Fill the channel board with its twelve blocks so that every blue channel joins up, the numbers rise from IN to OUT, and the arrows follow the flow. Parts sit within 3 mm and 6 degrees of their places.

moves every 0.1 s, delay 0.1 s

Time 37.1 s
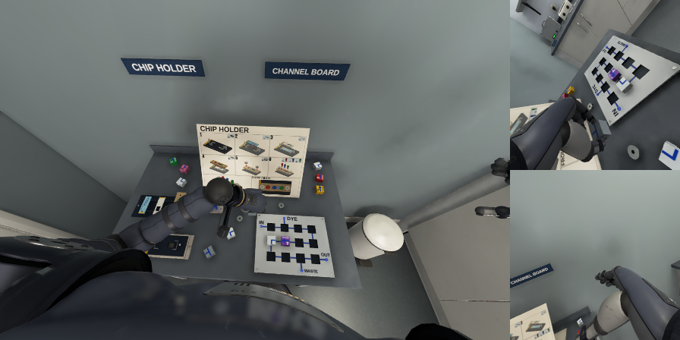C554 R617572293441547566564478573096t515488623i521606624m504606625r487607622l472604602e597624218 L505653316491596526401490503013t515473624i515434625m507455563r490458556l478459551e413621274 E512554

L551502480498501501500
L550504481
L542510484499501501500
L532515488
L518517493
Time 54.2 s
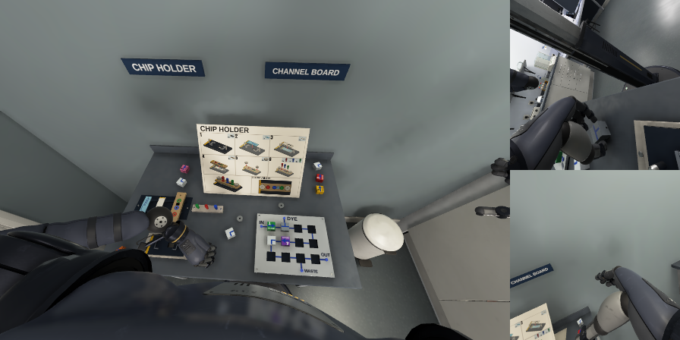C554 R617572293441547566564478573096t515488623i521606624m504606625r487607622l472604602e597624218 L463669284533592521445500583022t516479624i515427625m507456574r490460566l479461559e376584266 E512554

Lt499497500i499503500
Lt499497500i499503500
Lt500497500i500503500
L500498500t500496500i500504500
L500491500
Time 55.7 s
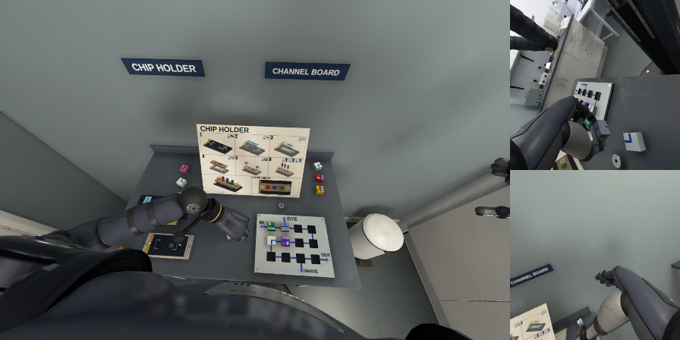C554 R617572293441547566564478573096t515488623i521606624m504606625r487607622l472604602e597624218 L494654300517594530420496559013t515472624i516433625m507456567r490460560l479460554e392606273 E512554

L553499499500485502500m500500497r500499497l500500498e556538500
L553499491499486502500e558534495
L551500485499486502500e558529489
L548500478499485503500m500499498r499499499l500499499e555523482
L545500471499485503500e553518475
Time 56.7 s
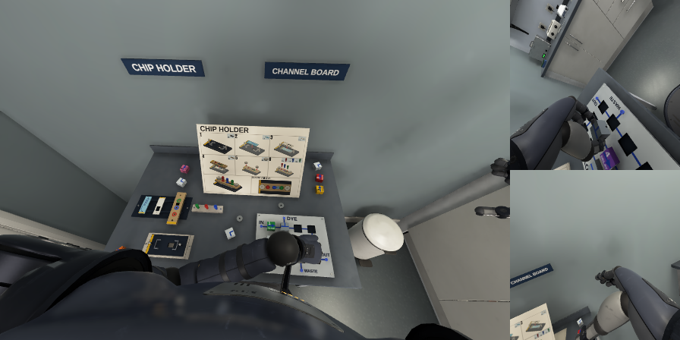C554 R617572293441547566564478573096t515488623i521606624m504606625r487607622l472604602e596624218 L542657280492596528401488510013t515472624i515433625m507455563r490457556l478458551e448633257 E512554

L504515496500496500500
L500511500
L500506500
L500502500
hold
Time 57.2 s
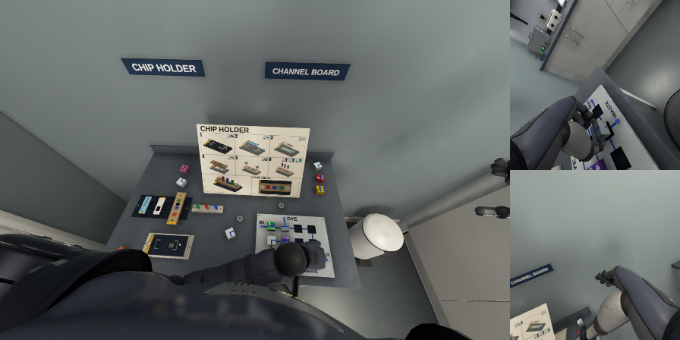C554 R617572293441547566564478573096t515488623i521606624m504606625r487607622l472604602e597624218 L545663278490595528401488505013t515472624i515433625m507455563r490457556l478458551e451633252 E512554

hold
hold
L499502501500502500500
L498505501500504500500
L499505501
L500504501500501501500
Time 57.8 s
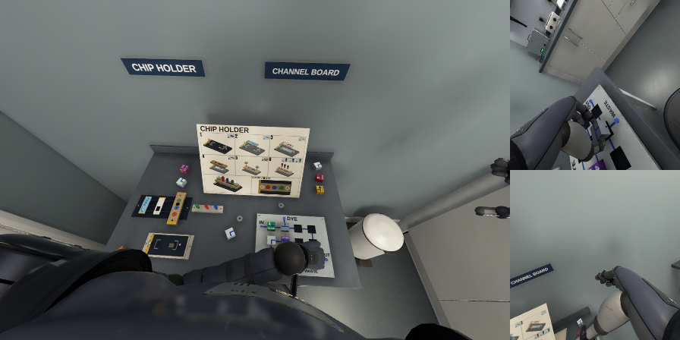C554 R617572293441547566564478573096t515488623i521606624m504606625r487607622l472604602e597624218 L544664278490595528401488508013t515472624i515433625m507455563r490457556l478458551e450633253 E512554

L502502501
L502501502501500500500
L501502501501500498500
L500503500502500497500
L498503499505500495500
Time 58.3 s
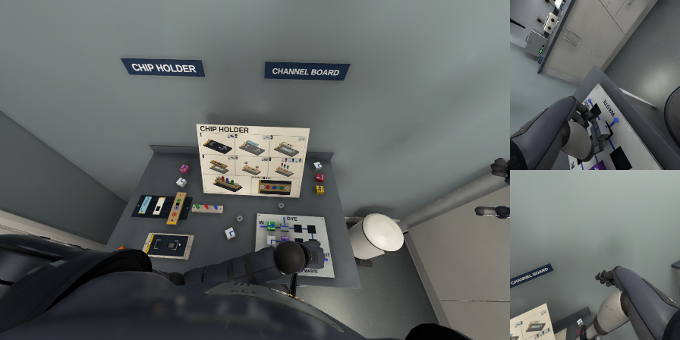C554 R617572293441547566564478573096t515488623i521606624m504606625r487607622l472604602e596624218 L545666279491595529401488509013t515473624i515433624m507455563r490457556l478458551e450633254 E512554

L497504497507500493500
L497504497507500492500
L497504497506501493500t500485496i502514496
Lt500495499i501505499
L499502499501500498500t500501500i500499500
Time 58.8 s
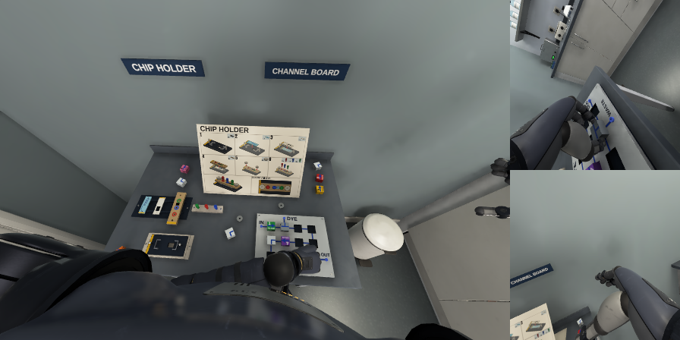C554 R617572293441547566564478573096t515488623i521606624m504606625r487607622l472604602e597624218 L544668278502592539400499508013t515473624i515433625m507455563r490457556l478458551e442633250 E512554

Lt500502500i500498500
Lt501503500i500497500
Lt501503500
Lt501503500
L499499501t502503500i500501500
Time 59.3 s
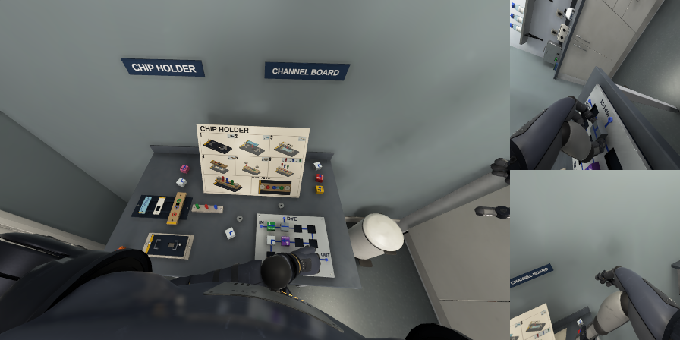C554 R617572293441547566564478573096t515488623i521606624m504606625r487607622l472604602e596624218 L544668278504591540400500508017t514475624i515430625m507455563r490457556l478458551e441633250 E512554

L500491501t502504501i500501500
L501481502
L505473510t500502500m500500501r500501501l500500501
L509470520500499501500t499504500i500495500m500501505r500502504l500502504
L516476533501499501500t499504500i500494501m500501506r500501503l500501503
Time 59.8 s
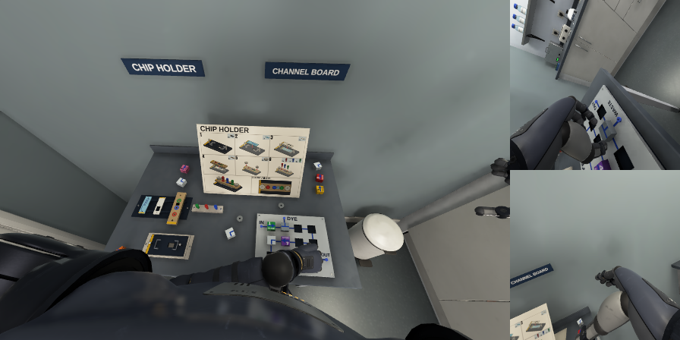C554 R617572293441547566564478573096t515488623i521606624m504606625r487607622l472604602e597624218 L545661280504591540400501508021t516479624i515430625m507455563r490457556l478458551e443633251 E512554

L521486544501499500500m500500506r500502506l501502505
L523494549i500497500m499500506r500500504l501500503
L523498549500499500500t500501500m499500505r500500504l500500503
L522499549501499499500m500501504r500500502l500500502e522490537
L522500548501499499500m500500502r500500502e516484550
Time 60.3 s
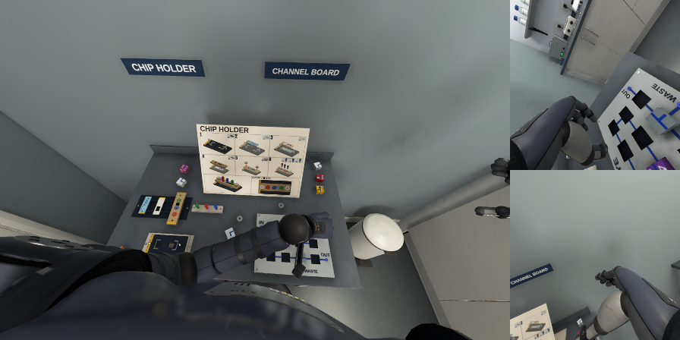C554 R617572293441547566564478573096t515488623i521606624m504606625r487607622l472604602e596624218 L556654303502591541400499506027t515483624i515424625m506456572r490459563l478460557e458631267 E512554

L522500549501499500500r500500502e515479554
L523500550501499500500r500500502l501500501e515475552
L523501548501499499500e515470551
L522502547501499499500r500501501e515465547
L519506542501499499500l500501501e517467537
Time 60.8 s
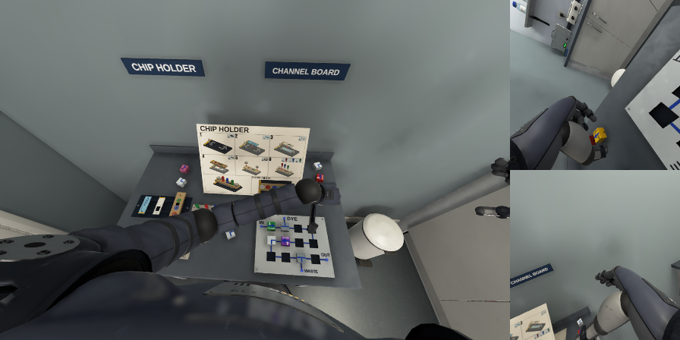C554 R617572293441547566564478573096t515488623i521606624m504606625r487607622l472604602e597624218 L568654329501590543400499504028t515483624i515423625m506456574r490459566l479460559e467619294 E512554

L516510535501499499500e517471527
L510514523e513480517
L505515512e508488509
L502512504e504494505
L500506501e501496504
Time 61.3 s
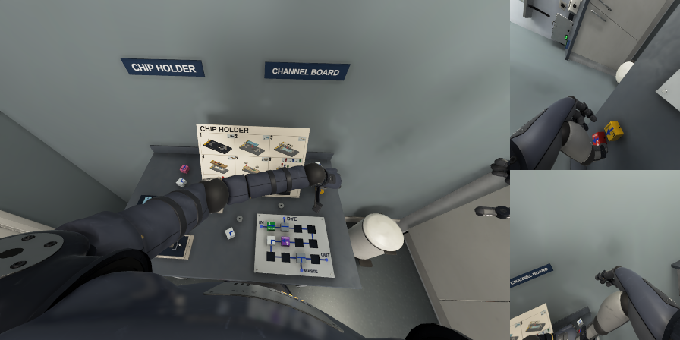C554 R617572293441547566564478573096t515488623i521606624m504606625r487607622l472604602e596624218 L576660346501590544400500503028t515483624i515423625m506456574r490460566l478461560e475605308 E512554

L499503499e500498502
hold
L500500500
hold
L500501500
L500506500e501497503
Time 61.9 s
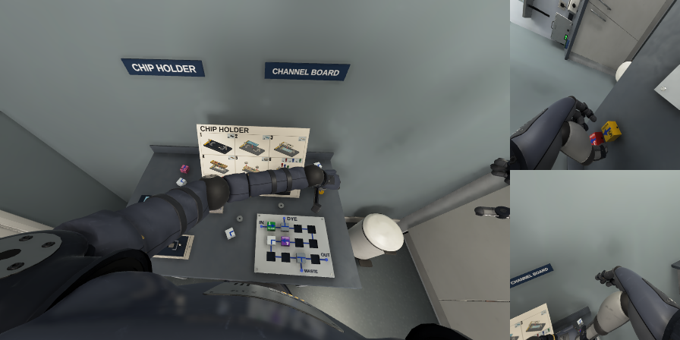C554 R617572293441547566564478573096t515488623i521606624m504606625r487607622l472604602e596624218 L576662346501590544400500503028t515483624i515423625m506456574r490460566l478461560e475604309 E512554

L500511500500502500500e502494506
L499514501500503500500e502492506
L499514501500503500500t500496500i500504500e503493505
L499510501t500495500e503496502
L500506499i500504500e502500500
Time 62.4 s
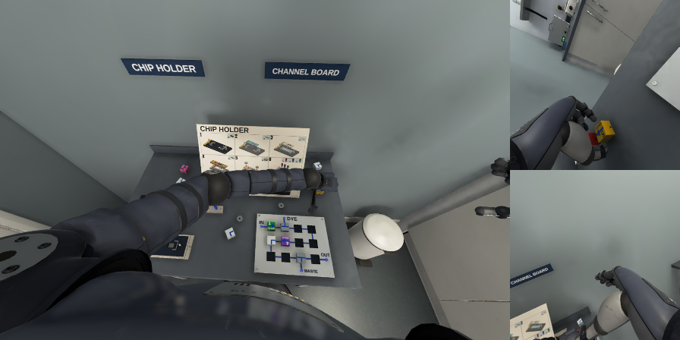C554 R617572293441547566564478573096t515488623i521606624m504606625r487607622l472604602e597624218 L576667347503590544400500506027t515482624i515424625m506456574r490460566l478461560e476601311 E512554

L500502499t500496500i500504500
Lt500496500i500504500
Lt500496500i500504500
Lt500496500i500504500
Lt500496500i500504500
